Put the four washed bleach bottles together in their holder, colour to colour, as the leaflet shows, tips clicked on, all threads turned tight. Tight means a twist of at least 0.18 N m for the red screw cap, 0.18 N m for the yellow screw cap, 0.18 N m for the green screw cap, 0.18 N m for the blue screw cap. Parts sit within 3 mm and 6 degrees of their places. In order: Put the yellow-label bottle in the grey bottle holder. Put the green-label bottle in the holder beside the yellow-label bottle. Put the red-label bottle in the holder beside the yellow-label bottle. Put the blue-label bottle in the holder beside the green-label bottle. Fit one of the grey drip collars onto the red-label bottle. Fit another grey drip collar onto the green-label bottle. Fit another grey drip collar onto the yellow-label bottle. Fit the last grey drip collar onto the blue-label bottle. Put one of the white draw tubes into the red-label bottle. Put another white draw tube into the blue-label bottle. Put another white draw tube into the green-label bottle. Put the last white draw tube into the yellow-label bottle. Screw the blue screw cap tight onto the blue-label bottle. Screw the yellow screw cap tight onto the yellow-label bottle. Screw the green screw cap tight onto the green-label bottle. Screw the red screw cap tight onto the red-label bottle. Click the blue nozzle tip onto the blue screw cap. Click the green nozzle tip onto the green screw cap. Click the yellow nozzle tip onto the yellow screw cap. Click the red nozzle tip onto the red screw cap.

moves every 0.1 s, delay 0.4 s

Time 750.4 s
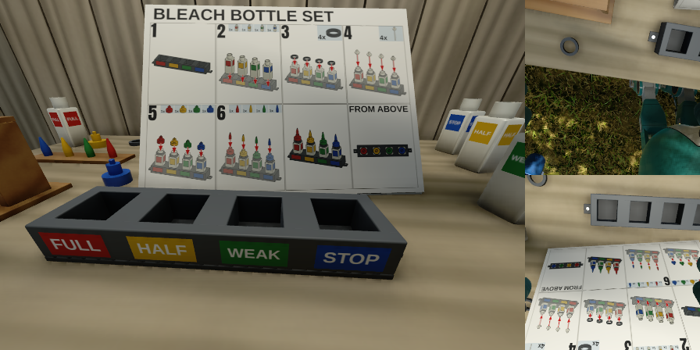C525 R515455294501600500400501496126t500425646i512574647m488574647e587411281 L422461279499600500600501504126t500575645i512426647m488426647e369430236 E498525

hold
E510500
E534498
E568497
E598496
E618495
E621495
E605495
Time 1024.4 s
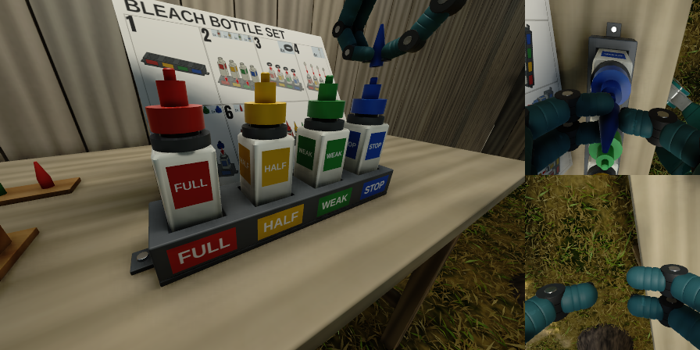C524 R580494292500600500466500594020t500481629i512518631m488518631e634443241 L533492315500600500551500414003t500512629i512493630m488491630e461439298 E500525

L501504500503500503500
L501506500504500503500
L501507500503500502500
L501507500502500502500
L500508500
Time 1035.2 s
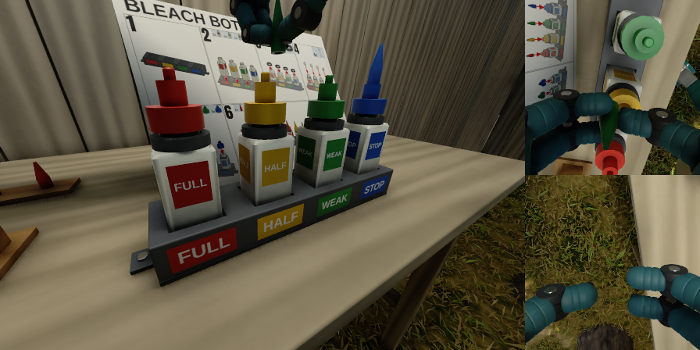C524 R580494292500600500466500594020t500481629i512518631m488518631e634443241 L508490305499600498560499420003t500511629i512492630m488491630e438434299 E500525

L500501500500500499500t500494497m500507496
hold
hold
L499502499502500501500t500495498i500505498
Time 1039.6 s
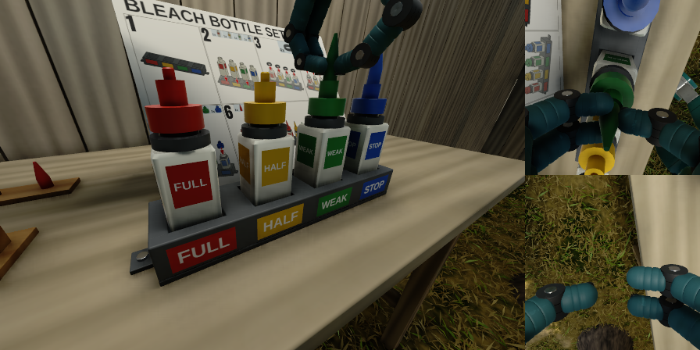C524 R580494292500600500466500594020t500481629i512518631m488518631e634443241 L517496305496600503560504420002t500511629i512492630m488492630e445436300 E500525

Lt500502500i500498500m500498500
L500502500500499500500t500503500i500497500m500497500
Lt500503500i500496500m500495500
L500500500t500508500i500490500m500491500
L500495500t500509500i500486500m500486500
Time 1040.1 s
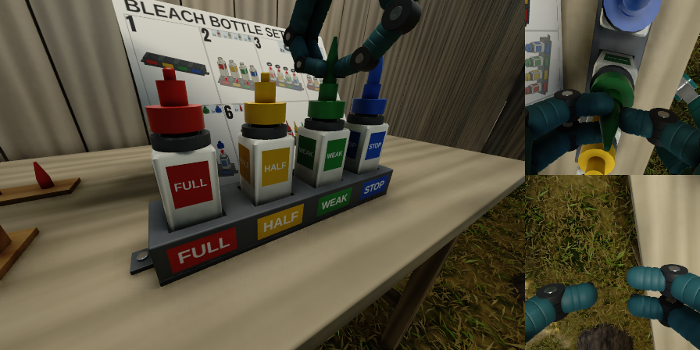C524 R580494292500600500466500594020t500481629i512518631m488518631e634443241 L517497305496600503560504420005t500513629i512491630m488491630e445436300 E500525

L499488500i500490500m500491500
L492482498
L481480495t500499501i500501501m500501501e481486495
L465487492e465487494
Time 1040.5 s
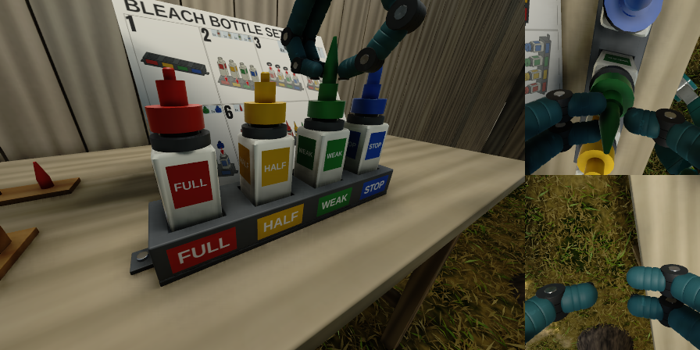C524 R580494292500600500466500594020t500481629i512518631m488518631e634443241 L517497305496600502561504421020t500520629i512483630m488482630e445436300 E500525

L453495490i500502500m500502500
L447501489499500500500t500499500
L446502490
L446503492
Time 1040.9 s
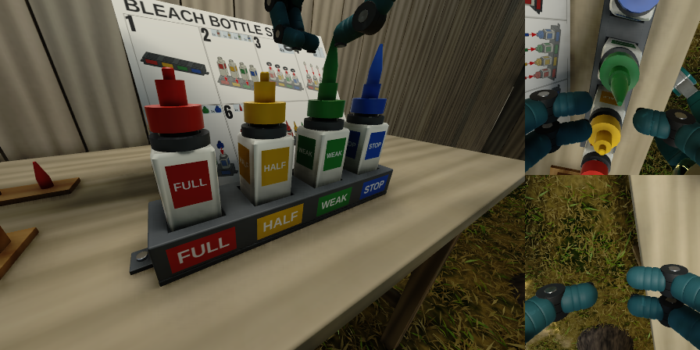C524 R580494292500600500466500594020t500481629i512518631m488518631e634443241 L508490303496600503561505421026t500522630i512479631m488479631e437431298 E500525

L446504495499501500500
L446507498e447506476
L446509501e449507472
L447511504500500500500e453511470
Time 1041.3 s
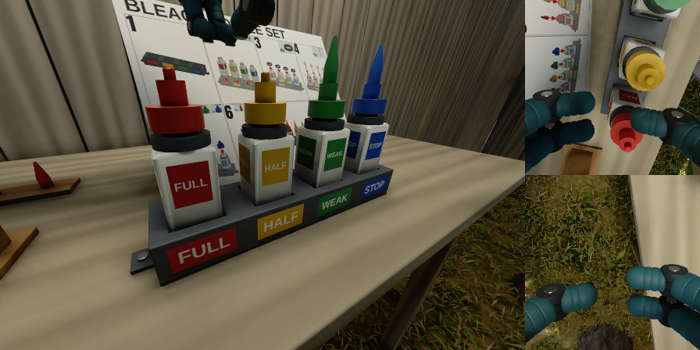C524 R580494292500600500466500594020t500481629i512518631m488518631e634443240 L485490299497600503561504421024t500521630i512480630m488480630e413432293 E500525

L447513506e456512467
L447514507499501499500e461510464
L448516505
L448517503
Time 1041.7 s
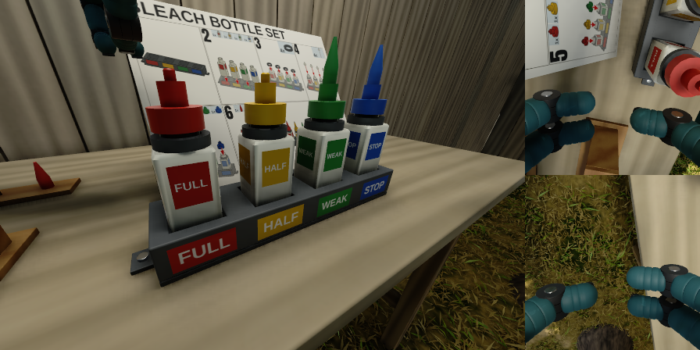C524 R580494292500600500466500594020t500481629i512518631m488518631e634443240 L459495299498600502560503420024t500521630i512480630m488480630e391436281 E500525

L447517501500501500500
L447516500
L447516500
L447516501500500500500
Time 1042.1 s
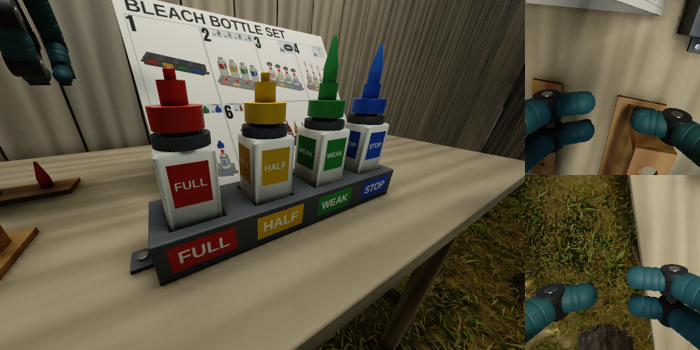C524 R580494292500600500466500594020t500481629i512518631m488518631e634443240 L439501301499600501559501420024t500521630i512480630m488480630e375441265 E500525

L447515501
L448514502500501500500
L451513503
L461511502
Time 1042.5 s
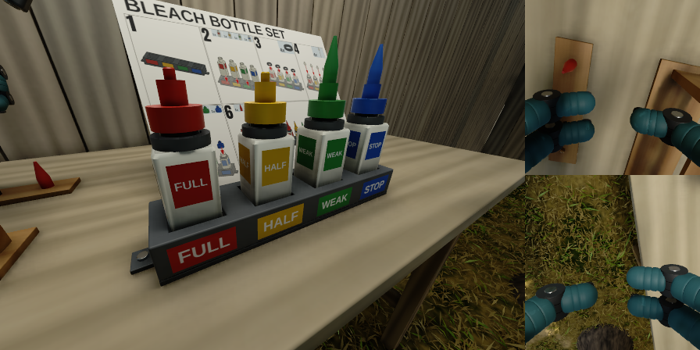C524 R580494292500600500466500594020t500481629i512518631m488518631e634443240 L414509301500600500559500419024t500521630i512480630m488480630e366443247 E500525

L474507501
L487503500
hold
hold
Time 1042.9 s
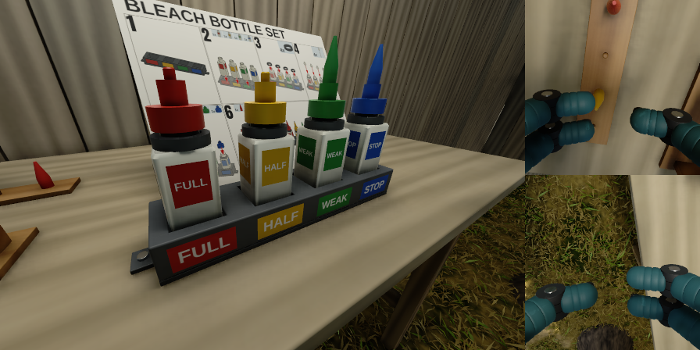C524 R580494292500600500466500594020t500481629i512518631m488518631e634443241 L396514302500600500558500419024t500521630i512480630m488480630e364443236 E500525

hold
L501508499
L501517498t500497500i500502500m500503500
L501523497t500498499m500502499
L500525498t500498500i500502500m500502500
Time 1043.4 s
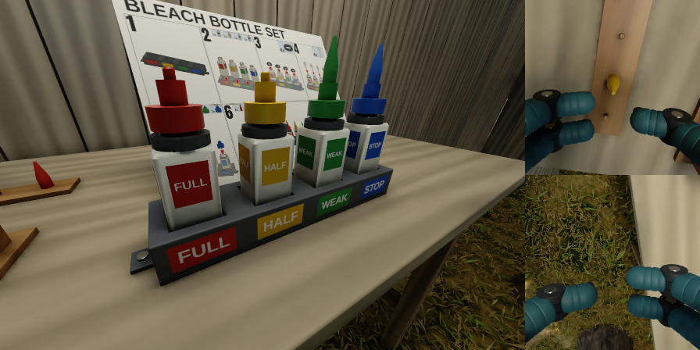C524 R580494292500600500466500594020t500481629i512518631m488518631e634443241 L393514301500600500558500419024t500521630i512480630m488480630e364443235 E500525

L500525499t500499499m500502500
L500524499t500498500i500503500m500503500
L500521500t500496500i500505500m500504500
L500516500m500504500
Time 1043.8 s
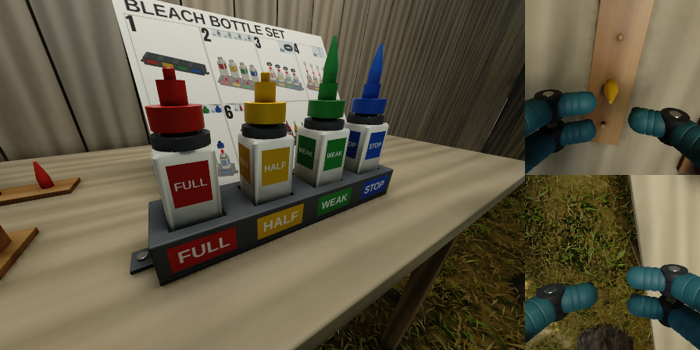C524 R580494292500600500466500594020t500481629i512518631m488518631e634443241 L393522301500600500558500419021t500519629i512481630m488481630e364444236 E500525

L500509500t500496500i500505500m500504500
L500503500t500497500i500505500m500504500
Lt500497500i500505500m500504500
Lt500497500i500505500m500504500
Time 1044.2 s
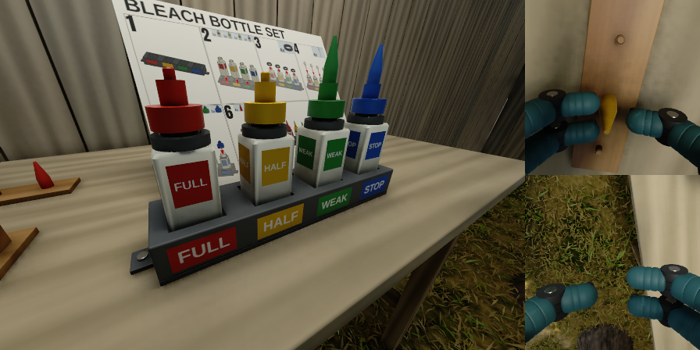C524 R580494292500600500466500594020t500481629i512518631m488518631e634443241 L393532300500600500558500419013t500516629i512486630m488485630e364446239 E500525

Lt500501500i500502500m500505500
Lt500499499i500501499m500501499
Lt500496497i500503498m500502498
Lt500493496i500504497m500503497
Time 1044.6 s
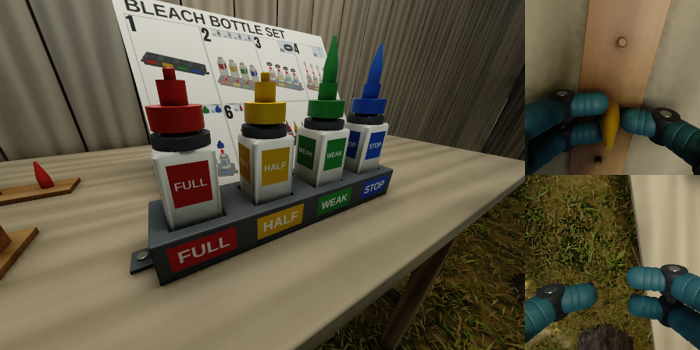C524 R580494292500600500466500594020t500481629i512518631m488518631e634443241 L393533301500600500558500419007t500513629i512490631m488489630e364446239 E500525

L500499500t500495497i500503498m500502498
L501494500i500504499m500503499
L504488500t500497499m500504499
L517483500
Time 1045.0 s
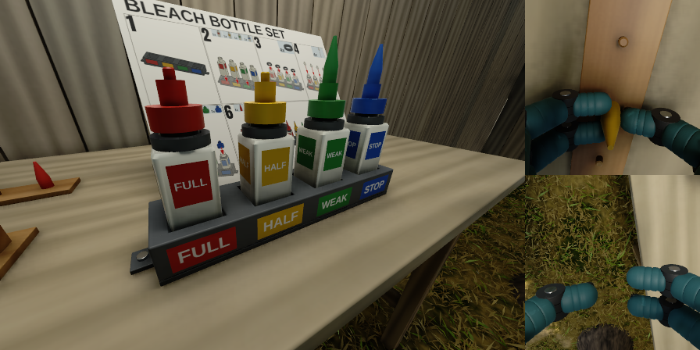C524 R580494292500600500466500594020t500481629i512518631m488518631e634443241 L393533301500600500558500419005t500513629i512491630m488490630e364446239 E500525

L532480500500499500500t500496499i500504498
L542479500
L547478500
L548478499499499499500t500495498m500505498
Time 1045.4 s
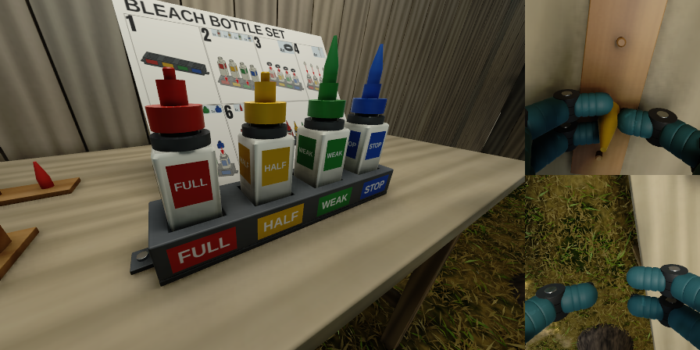C524 R580494292500600500466500594020t500481629i512518631m488518631e634443241 L395529300500600500558500419003t500512628i512492630m488490630e364445239 E500525

L548477498
L548476497
L548476497500499500500e517497535
L548477497e521494537
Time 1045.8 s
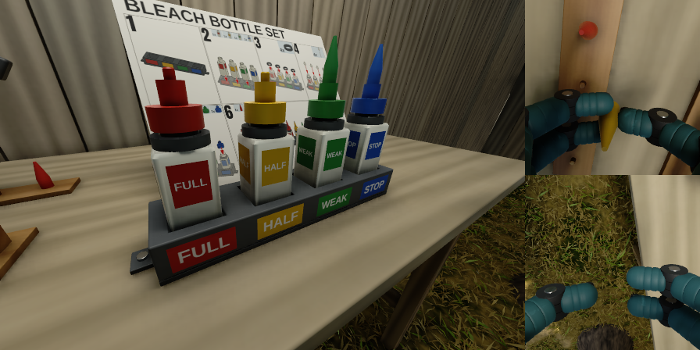C524 R580494292500600500466500594020t500481629i512518631m488518631e634443241 L413520300499600500559501419003t500511629i512492630m488490630e366446248 E500525

L549477497499499500500
L548478497
L548478498
L549480498
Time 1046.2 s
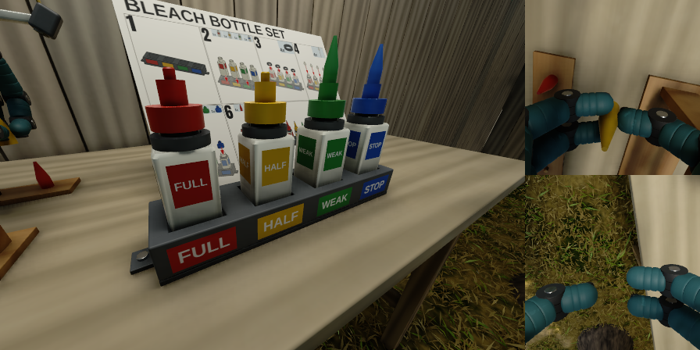C524 R580494292500600500466500594020t500481629i512518631m488518631e634443241 L433510299499600500560501420003t500511629i512492630m488491631e372445262 E500525

L550482498500499500500e540490535
L551483498499498500500e543488532
L551484498e545488528
L551487498e547491525
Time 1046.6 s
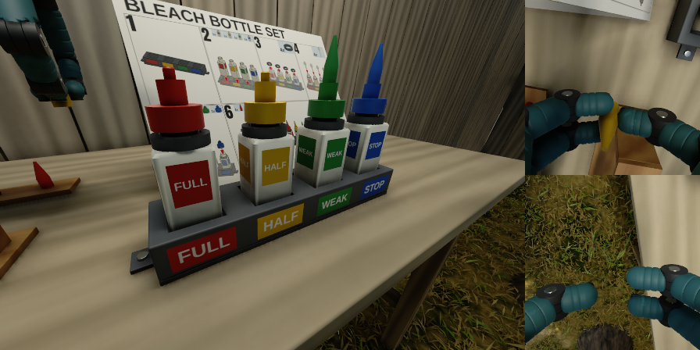C524 R580494292500600500466500594020t500481629i512518631m488518631e634443241 L454500298499600500561500420003t500511629i512492630m488491631e386443279 E500525

L551489498500499500500e547491521
L551491498t500496498m500505497e548491517
L547494498
L533501499500499499500
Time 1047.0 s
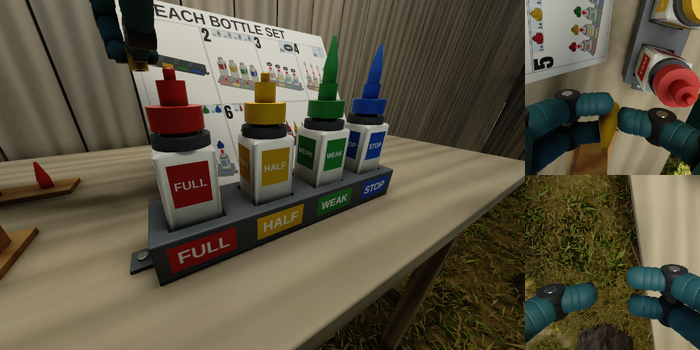C524 R580494292500600500466500594020t500481629i512518631m488518631e634443241 L476493297499600499562500422003t500511629i512492630m488491631e406438292 E500525

L518506499
L506506500
hold
L500500500
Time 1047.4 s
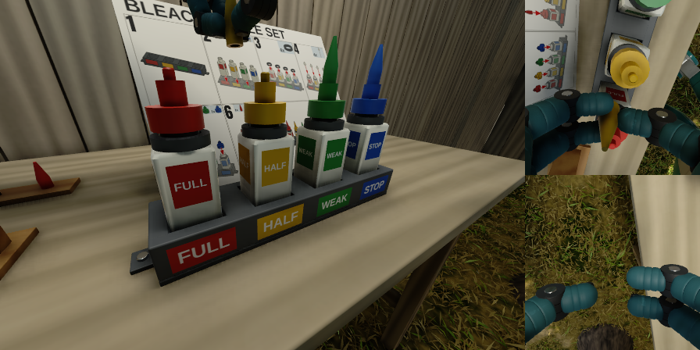C524 R580494292500600500466500594020t500481629i512518631m488518631e634443241 L498490297499600499563500423003t500511629i512492630m488491631e425436298 E500525

hold
hold
hold
hold
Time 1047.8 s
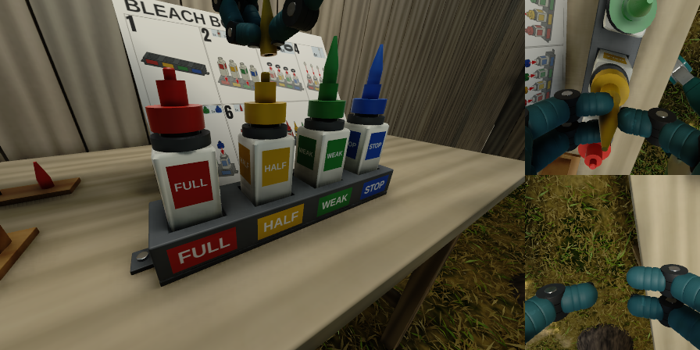C524 R580494292500600500466500594020t500481629i512518631m488518631e634443241 L500492297500600499563499423003t500511629i512492630m488491631e426437298 E500525

L499500500
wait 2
Lm500506496
hold
L500502500501500502500
L499504499503500504500
L499506499504500504500
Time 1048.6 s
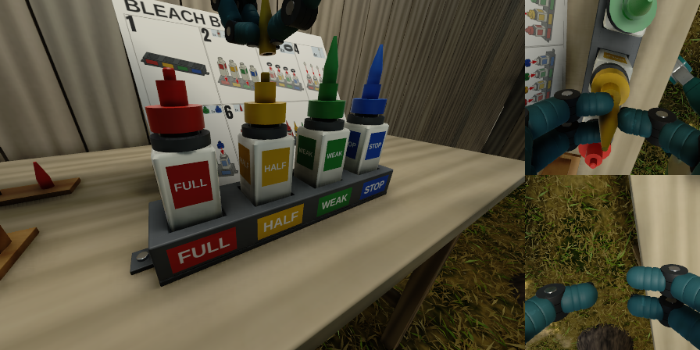C524 R580494292500600500466500594020t500481629i512518631m488518631e634443241 L500492297500600499563499423003t500511629i512492630m488491631e426436298 E500525

L500508498503500503500
L500509499502500502500
L500508500
L500506500
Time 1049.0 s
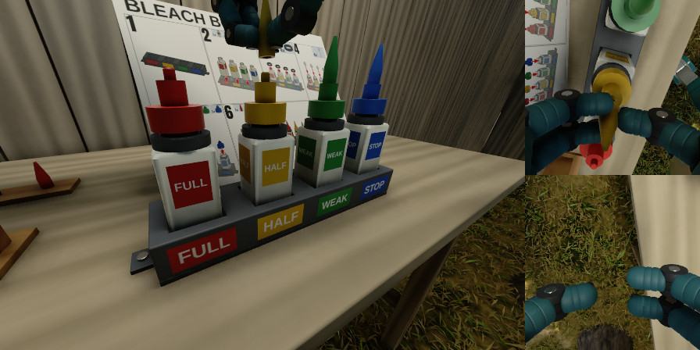C524 R580494292500600500466500594020t500481629i512518631m488518631e634443241 L499493297496600502563504423003t500511629i512492630m488491630e428436298 E500525

L500505500t500495498
Lt500494498i500504498m500507496
Lt500494497i500505498
hold
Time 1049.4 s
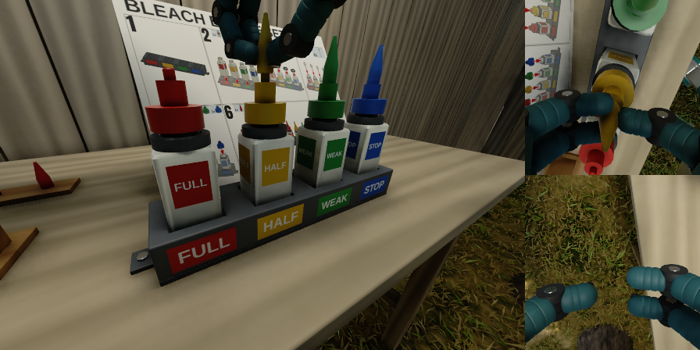C524 R580494292500600500466500594020t500481629i512518631m488518631e634443241 L499496296494600504563507423003t500512629i512493630m488491630e429437299 E500525

L500505500t500493497i500506498m500508496
L500508500
L499511501
L499514501
L499514501t500492496i500506497m500507498
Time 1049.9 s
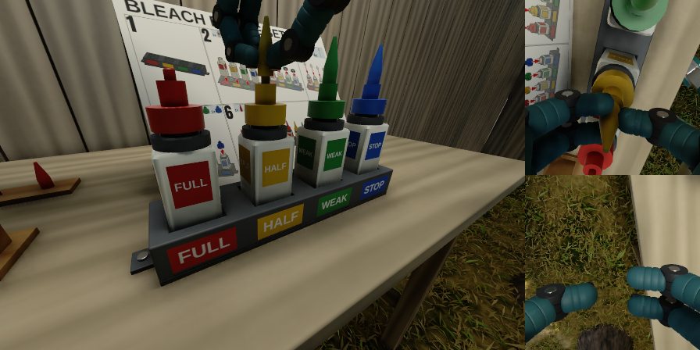C524 R580494292500600500466500594020t500481629i512518631m488518631e634443241 L499496296494600504563507423003t500511629i512493630m488491630e429437299 E500525

L499512500499500501500
L500506500
L500502500
L500498500
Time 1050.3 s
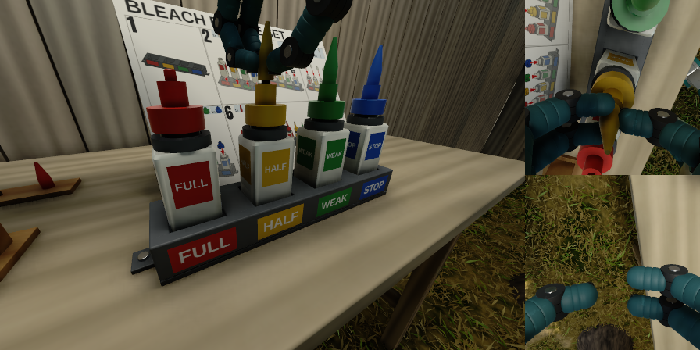C524 R580494292500600500466500594020t500481629i512518631m488518631e634443241 L499498296494600505563507423002t500512628i512493629m488491629e429438300 E500525

L500495500
L500495500
hold
L500499501
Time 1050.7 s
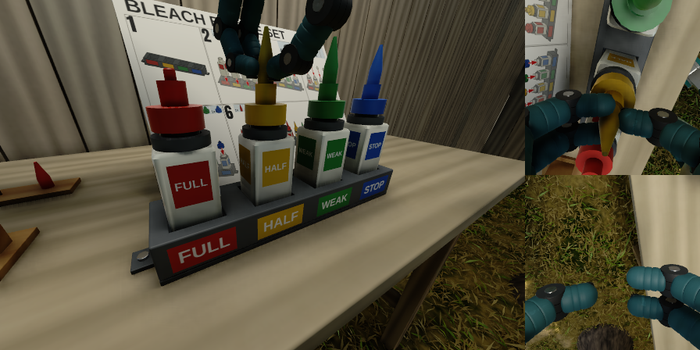C524 R580494292500600500466500594020t500481629i512518631m488518631e634443241 L499498296493600504563507423002t500512629i512493629m488491629e430438300 E500525

L500499501
hold
L500500500t500494496i500505497m500506497
L500503500t500498499i500502499m500502499
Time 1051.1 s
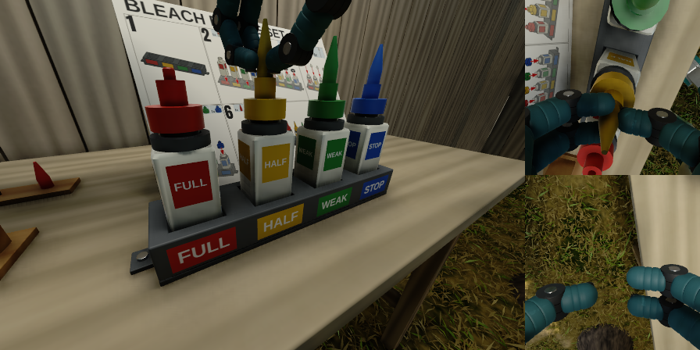C524 R580494292500600500466500594020t500481629i512518631m488518631e634443241 L499497296493600504563507423002t500511629i512493630m488491630e430437299 E500525

L500506500t500501500i500499500m500499500
Lt500502500i500498500m500498500
Lt500503500i500496500m500496500
L500501500500499500500t500504500i500495500m500495500
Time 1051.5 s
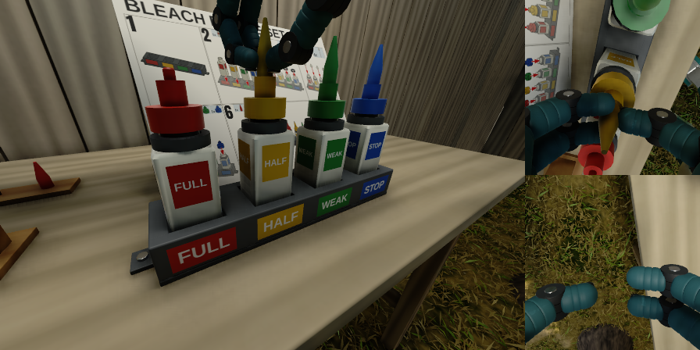C524 R580494292500600500466500594020t500481629i512518631m488518631e634443241 L499497296493600504563507423003t500512629i512493630m488491630e429437299 E500525

Lt500511501i500485501m500488501
Lt500509500
Lt500506500i500491500m500493500
L500500500500499500500i500497500
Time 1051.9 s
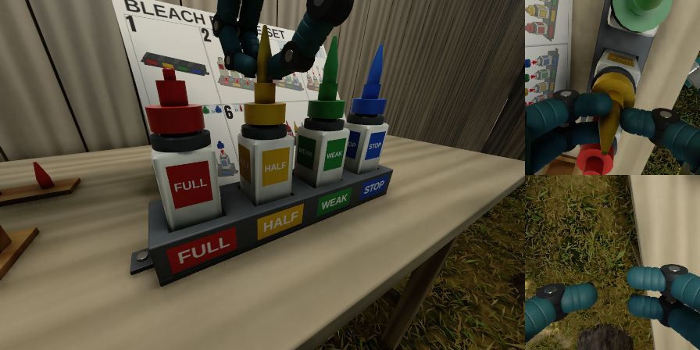C524 R580494292500600500466500594020t500481629i512518631m488518631e634443241 L499498296493600504564507423009t500515629i512490630m488488630e429438299 E500525

hold
hold
L500499500
L500493500
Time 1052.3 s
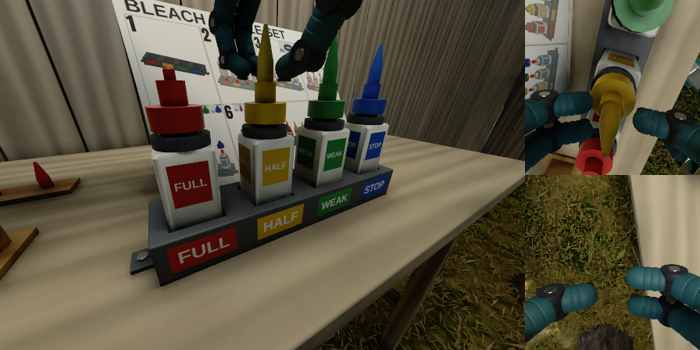C524 R580494292500600500466500594020t500481629i512518631m488518631e634443241 L499498296493600504564507424028t500523629i512478630m488478630e429438299 E500525

L499486499
L494476498e493484493
L485471496500499499500t500498500
L468482493499499499500t500496499i500502500m500502500
L452498492t500498500
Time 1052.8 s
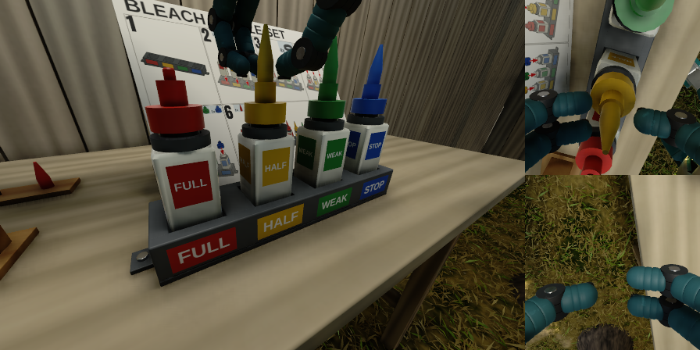C524 R580494292500600500466500594020t500481629i512518631m488518631e634443241 L499495296493600504565507424029t500524629i512478630m488478630e429436299 E500525

L445510497499500499500t500497499i500502499m500502499
L446514503t500494497i500504498m500504498e444511478
L447517508499499499500t500491496i500506497m500506497
L447518511t500503501i500499501m500499501
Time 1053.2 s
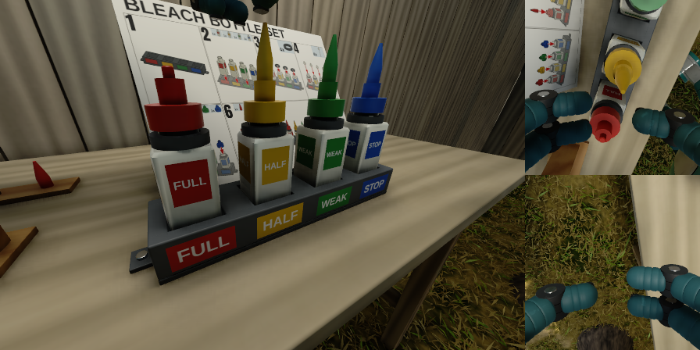C524 R580493292500600500466500594020t500481629i512518631m488518631e634442241 L489487294494600503566506425025t500521629i512479630m488479630e415433294 E500525

L447517511499499499500t500505503m500498502
L445517509t500506503i500497502
L445517508500500499500e461507457
L446518508e467504457
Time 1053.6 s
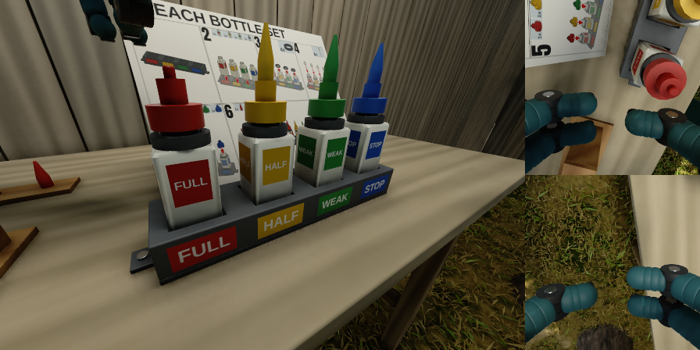C524 R580493292500600500466500594020t500481629i512518631m488518631e634442241 L466494295497600502566504425014t500515626i512483628m488483628e392439283 E500525

L448519511500499500500
L451520516499499499500
L456522523
L461523528
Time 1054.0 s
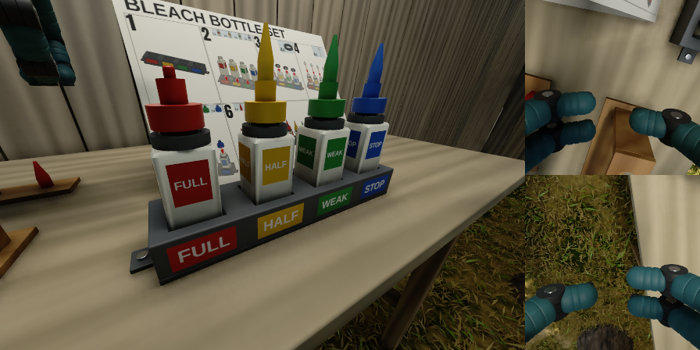C524 R580493292500600500466500594020t500481629i512518631m488518631e634442240 L442501299498600501567502425023t500521629i512480630m488481630e375443265 E500525

L471519524
L481513518
L491506509
hold
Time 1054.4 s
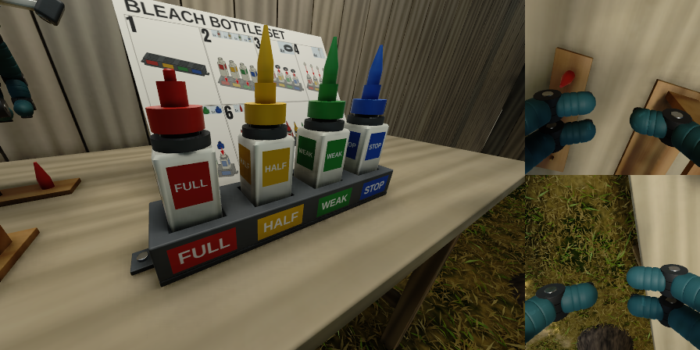C524 R580494292500600500466500594020t500481629i512518631m488518631e634443241 L422511307500600500567500426023t500521629i512480630m488481630e369446256 E500525

hold
hold
hold
hold
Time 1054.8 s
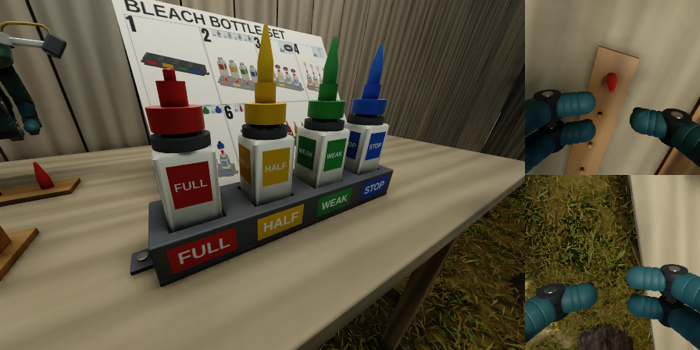C524 R580494292500600500466500594020t500481629i512518631m488518631e634443240 L415515313500600500567500426023t500521629i512480630m488481630e369448257 E500525

L501500500
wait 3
L501508500500500499500
L501516499t500499500
L500522499t500497499i500501499m500502499
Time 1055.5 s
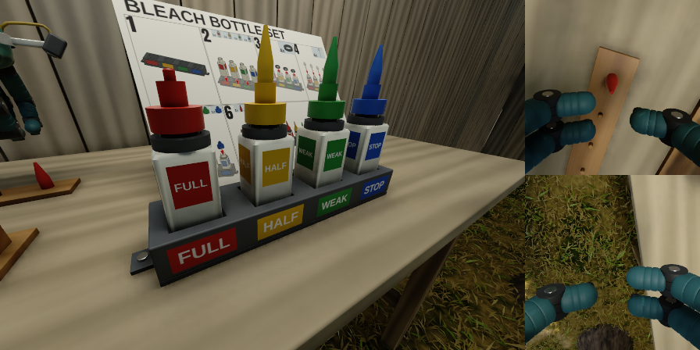C524 R580494292500600500466500594020t500481629i512518631m488518631e634443241 L415515313499600500567501426023t500521629i512480630m488481630e369448257 E500525

L500524499500499500500t500498500i500502500m500502500
L499525499t500497499m500502499
L500523499t500498501i500502501m500502501e501503503
L500520500t500497501i500504501m500504501
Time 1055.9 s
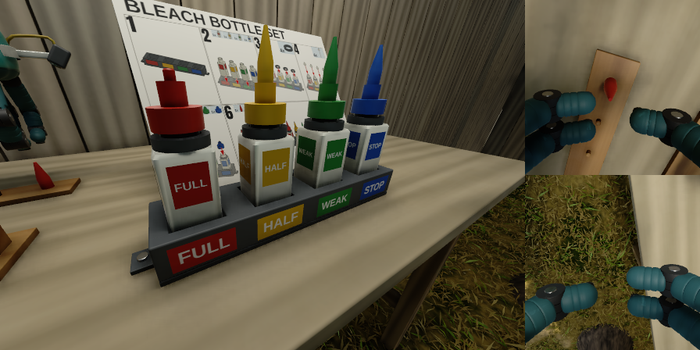C524 R580494292500600500466500594020t500481629i512518631m488518631e634443241 L416521313500600500567500426022t500520629i512480630m488481630e369450257 E500525

L500515501t500497501i500505501m500504501
L500509500t500496500i500505500m500505500
Lt500496500i500506500m500505500
Li500506500m500505500
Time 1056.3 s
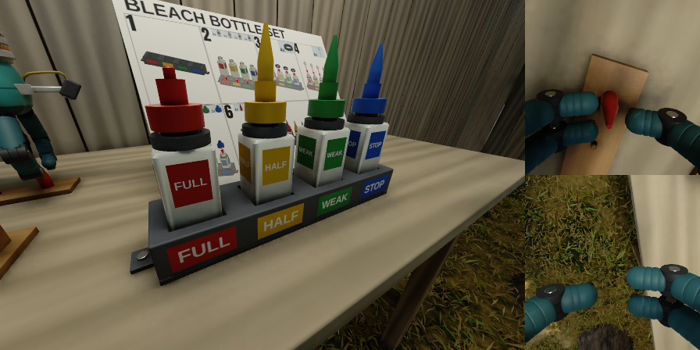C524 R580493292500600500466500594020t500481629i512518631m488518631e634442241 L416530313500600500568500426017t500517629i512483631m488483631e369451259 E500525

Lt500497500i500505500m500505500
Lt500501499i500501499m500501499
Lt500498498i500502498m500502498
Lt500495496i500504497m500504497
